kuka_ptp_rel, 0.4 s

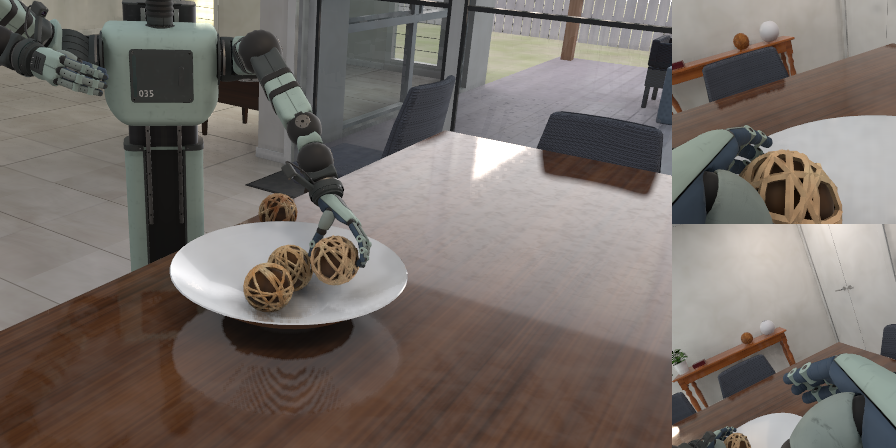R joints 141 39 25 93 -28 -18 20, 588 -103 406, -5 96 -29, 100 7 6, 81, tips 13 -10 103, 18 89 104, 3 90 105, -11 90 102. L joints 108 -5 -24 62 -8 5 71, 750 283 119, 47 -35 -81, -66 -75 -6, 81, tips -2 6 102, 18 -104 94, 2 -93 101, -13 -91 99. Torso joints 675. Camera 1929 -2 669, -90 22 -37, 22 97 5

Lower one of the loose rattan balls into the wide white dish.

L: PTP_REL {A1 -5.78, A2 1.65, A3 0.83, A4 -7.16, A5 0.76, A6 -1.14, A7 -0.17}
L: GRIP(77.0)
